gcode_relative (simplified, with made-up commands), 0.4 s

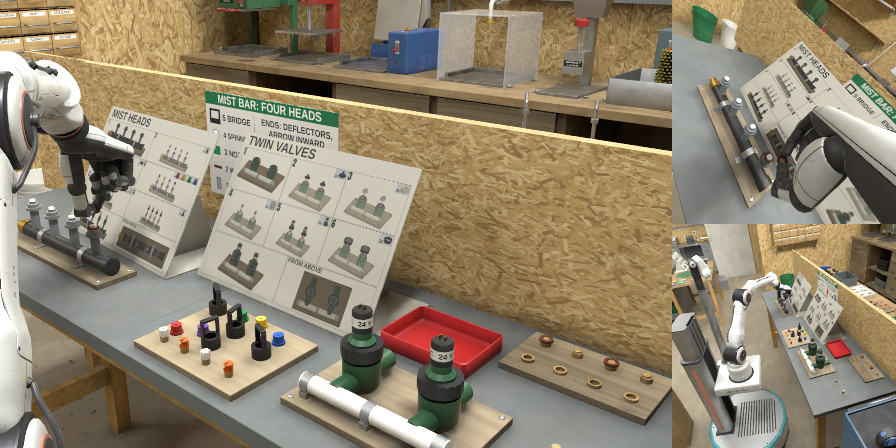R 432 664 136, 3 2 -100, 75 66 4, 4, tips 24 48 154, 25 84 157, 9 62 97, -14 58 86, -31 57 78. Base. Camera -15 -604 581, 59 73 -35, 77 -63 0

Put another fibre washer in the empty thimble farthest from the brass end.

G91 G1 X-10.4 Y78.0 Z-12.3 A-0.2 B0.1 C2.5 S0.5
